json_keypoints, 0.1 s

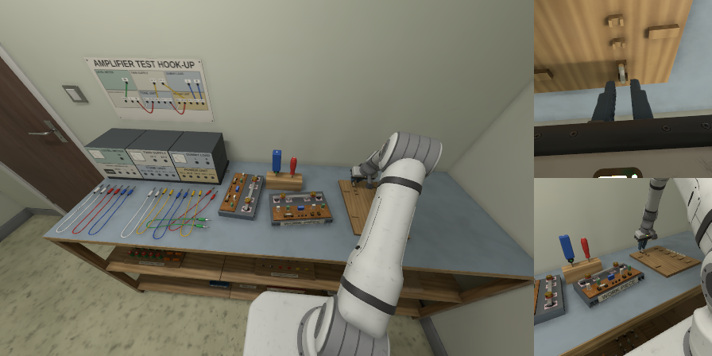R 734 -258 53, 42 0 -91, 0 100 0, 18. Base. Camera 6 157 717, 73 6 -68, 9 -100 0
{"arm": {"points": [684.2, -258.1, 162.2, 734.2, -276.7, 53.0, 734.2, -238.8, 53.2]}, "base": [0.0, 0.0, 0.000]}

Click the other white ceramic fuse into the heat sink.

{"arm": {"points": [682.4, -258.1, 150.7, 733.1, -276.7, 41.9, 733.2, -238.8, 42.1]}}
